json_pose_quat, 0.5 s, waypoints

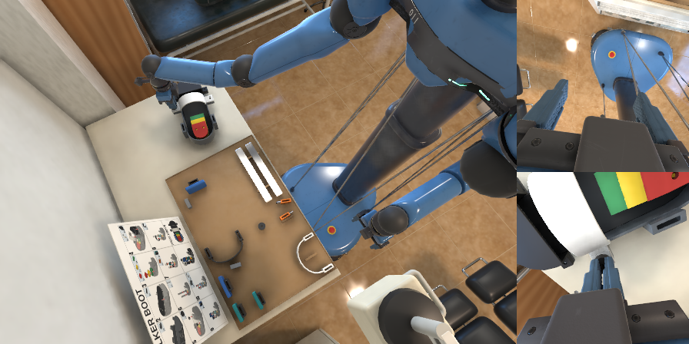R 527 -580 103, 0 0 -100, 45 89 0, 7. L 165 216 104, 0 0 -100, 0 -100 0, 94. Base. Camera 546 169 1121, -16 -30 -94, -87 50 -1
{"right": {"position": [0.527, -0.580, 0.103], "rotation": [0.001, -0.231, -0.973, 0.000], "gripper": 0.007}, "left": {"position": [0.165, 0.216, 0.104], "rotation": [0.000, 1.000, 0.000, 0.000], "gripper": 0.094}, "base": [0.000, 0.000, 0.000]}

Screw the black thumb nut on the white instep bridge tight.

{"right": {"position": [0.528, -0.581, 0.105], "rotation": [0.000, 0.186, -0.983, -0.001], "gripper": 0.009}, "left": {"position": [0.166, 0.216, 0.104]}}
